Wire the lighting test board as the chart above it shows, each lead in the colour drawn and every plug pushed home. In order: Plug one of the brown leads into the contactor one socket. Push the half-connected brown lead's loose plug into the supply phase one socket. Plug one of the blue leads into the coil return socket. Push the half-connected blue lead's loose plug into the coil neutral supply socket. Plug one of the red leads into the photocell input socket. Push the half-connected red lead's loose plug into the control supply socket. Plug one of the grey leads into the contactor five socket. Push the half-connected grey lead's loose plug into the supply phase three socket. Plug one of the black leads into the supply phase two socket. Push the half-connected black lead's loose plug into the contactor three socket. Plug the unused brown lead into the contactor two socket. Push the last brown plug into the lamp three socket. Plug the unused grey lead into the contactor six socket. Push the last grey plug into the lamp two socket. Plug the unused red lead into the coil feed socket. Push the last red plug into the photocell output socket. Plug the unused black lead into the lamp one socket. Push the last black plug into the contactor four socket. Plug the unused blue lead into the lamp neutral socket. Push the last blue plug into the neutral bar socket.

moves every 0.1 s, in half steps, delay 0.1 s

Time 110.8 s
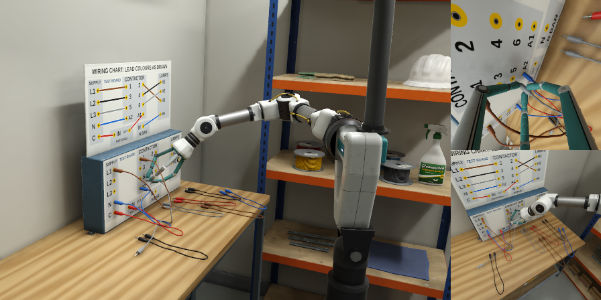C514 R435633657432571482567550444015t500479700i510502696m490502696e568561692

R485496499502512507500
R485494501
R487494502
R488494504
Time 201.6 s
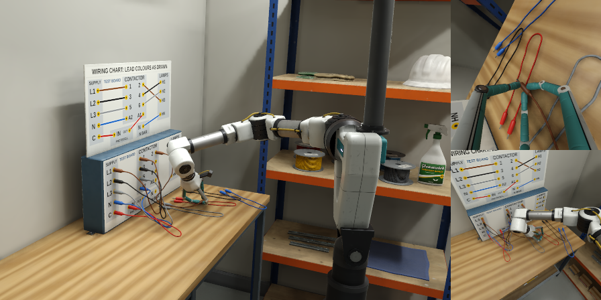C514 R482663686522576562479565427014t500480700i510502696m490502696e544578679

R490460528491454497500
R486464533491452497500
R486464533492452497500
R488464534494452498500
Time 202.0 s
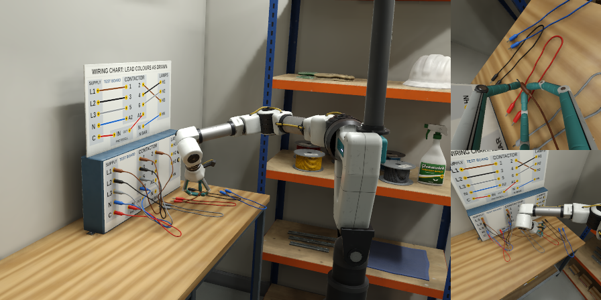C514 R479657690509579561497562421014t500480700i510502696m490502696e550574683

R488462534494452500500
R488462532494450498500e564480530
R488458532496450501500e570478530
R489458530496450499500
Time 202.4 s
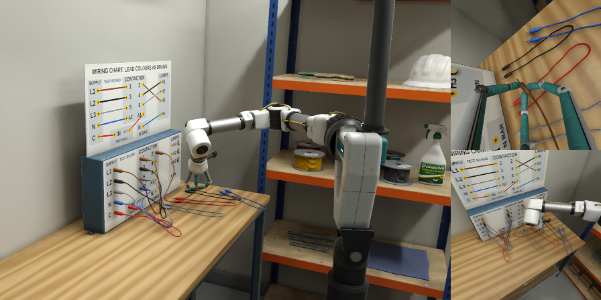C514 R476652696493581558519558421014t500480700i510502696m490502696e560571689

R488458532498450499500
R488460532498450499500
R488460534500450500500
R489460534500452500500
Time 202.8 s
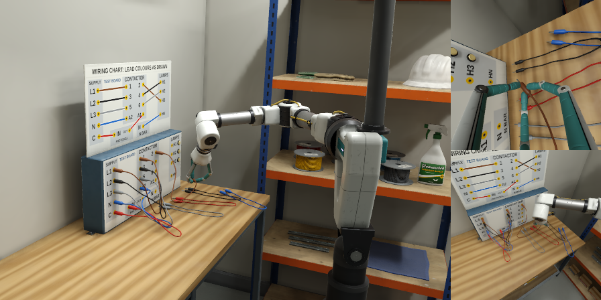C514 R472645702477582552543557430014t500480700i510502696m490502696e573568694

R489460534502450501500
R489460534503450499500
R489460536503450499500
R487462536503450499500
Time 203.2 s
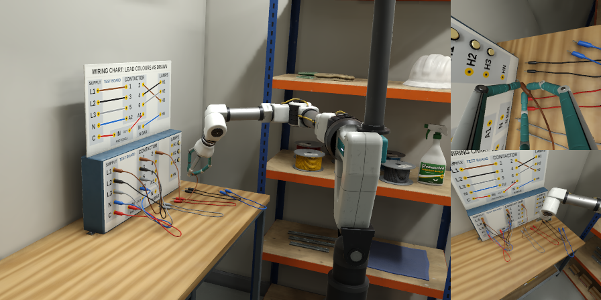C514 R469640706465582545559557443014t500480700i510502696m490502696e581568695

R484466537503450499500
R479470535502452501500
R471478534502456501500
R464486527502462501500
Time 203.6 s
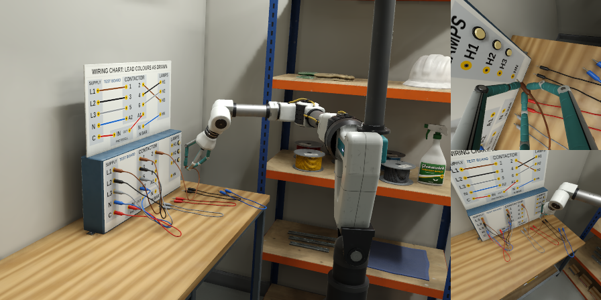C514 R466635712455582535573556462014t500480700i510502696m490502696e587568697

R467492520502474501500
R474496512
R483496505
R489496500
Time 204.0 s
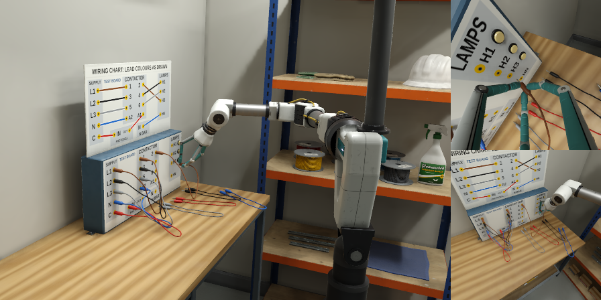C514 R460633716450582527578557475014t500480700i510502696m490502696e586568696

R494496498
R498498499
hold
R501498498
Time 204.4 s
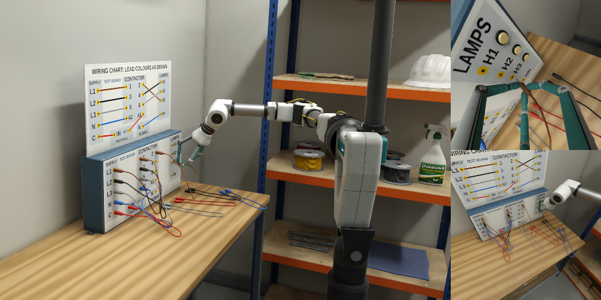C514 R458633716449582527578557475014t500480700i510502696m490502696e585568696

hold
R501496496
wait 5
R503494497
hold
hold
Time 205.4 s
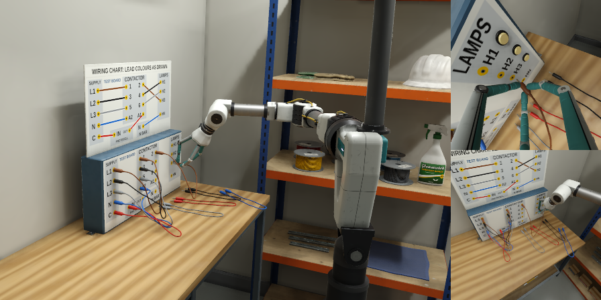C514 R458633716449582527578557475014t500480700i510502696m490502696e585568696

hold
hold
R497498501502488505500
R493496506503476510500
R490496509505476510500
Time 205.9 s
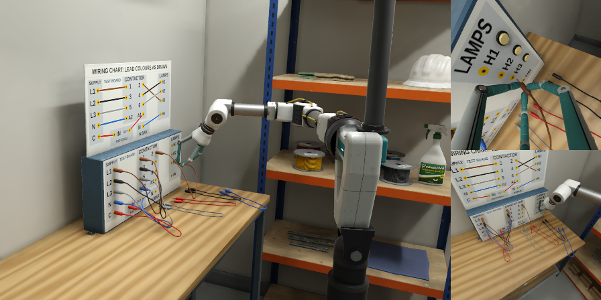C514 R458633716447581526578558478014t500480700i510502696m490502696e586568696

R488494509
R486494503
R484494503
R484494503
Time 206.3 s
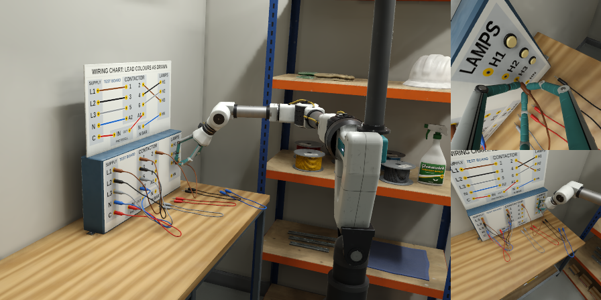C514 R455633718442579522578561486014t500480700i510502696m490502696e587569696

R486492503
R489492502i484496494m516497494
Rm517495493
Ri485493494m518493493
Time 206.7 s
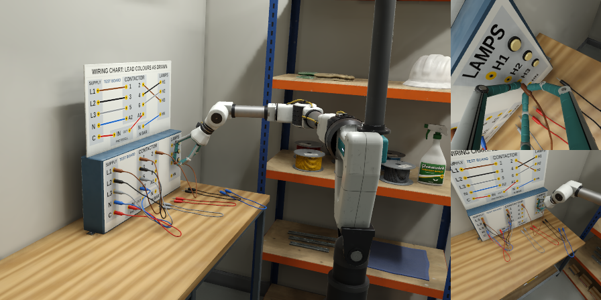C514 R454632719443579522578561486015t500480700i509505696m489505697e584569696

hold
hold
Ri478488489m523488489
hold
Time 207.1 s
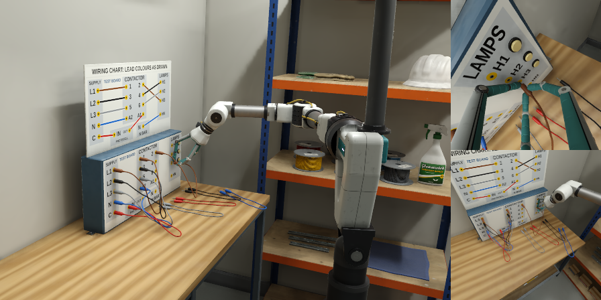C514 R453632719443579522578561486015t500480700i509505696m489505697e584569696

hold
Ri479491490m523491490
Ri479491491
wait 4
R492496499
R490496498
hold
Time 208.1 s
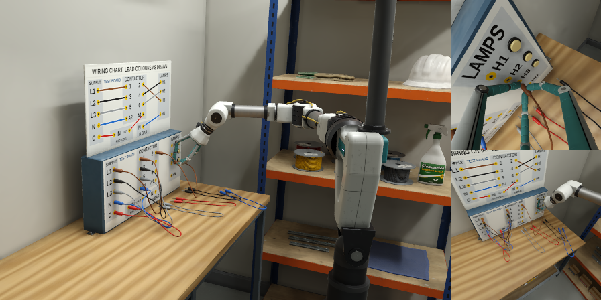C514 R454632719443579522578561486014t500480700i509503695m489503696e584569696

R490496498
hold
hold
R489494500
